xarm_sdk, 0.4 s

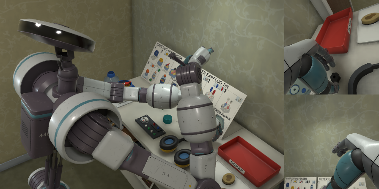R 641 -71 560, 39 74 -55, 89 -15 43, 119, tips 21 -14 152, 30 130 154, 6 130 155. L 774 -138 46, -1 -1 -100, -50 86 0, 44, tips 21 -26 153, 34 -90 154, 9 -90 155. Camera -253 -874 1193, 49 65 -58, 80 -60 0
right.set_servo_cartesian([641.4, -70.6, 560.4, 141.7, -45.7, 109.6])
right.set_gripper_position(850)
right.move_thumb(21.3, -13.6, 151.9)
right.move_index(29.9, 129.6, 153.6)
right.move_middle(5.8, 130.3, 154.5)
left.set_servo_cartesian([774.3, -138.1, 46.2, -179.8, -0.5, -149.8])
left.set_gripper_position(311)
left.move_thumb(20.8, -26.0, 153.4)
left.move_index(33.8, -89.9, 154.5)
left.move_middle(8.9, -90.0, 154.6)

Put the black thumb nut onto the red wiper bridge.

right.set_servo_cartesian([641.2, -70.2, 560.5, 141.7, -45.7, 109.7])
right.move_thumb(21.2, -13.5, 151.9)
right.move_index(30.0, 129.5, 153.6)
left.set_servo_cartesian([777.4, -137.8, 26.9, -179.6, 0.0, -143.6])
left.set_gripper_position(313)
left.move_thumb(21.0, -26.9, 153.2)
left.move_index(33.6, -89.1, 154.4)
left.move_middle(8.9, -90.1, 154.3)
